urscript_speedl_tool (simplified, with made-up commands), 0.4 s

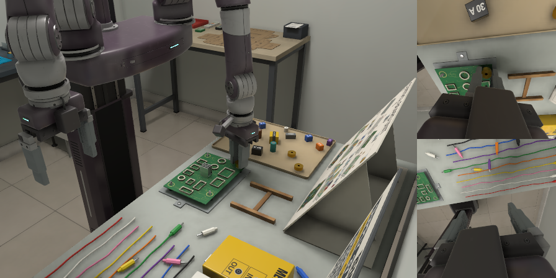R -264 362 560, 0 100 1, -57 1 -82, 94. L 73 565 864, 0 100 0, 63 0 -78, 23. Base. Camera 606, -1 50 87, 100 2 0

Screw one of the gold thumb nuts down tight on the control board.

right: speedl(in_tool([0.000, 0.000, 0.000, 0.00, 0.00, 0.00]), a=5)
right: rq_move(0)
left: speedl(in_tool([0.000, -0.001, 0.000, 0.01, -0.01, 2.21]), a=5)
left: rq_move(205)
set_base([0.000, 0.000, 0.000])
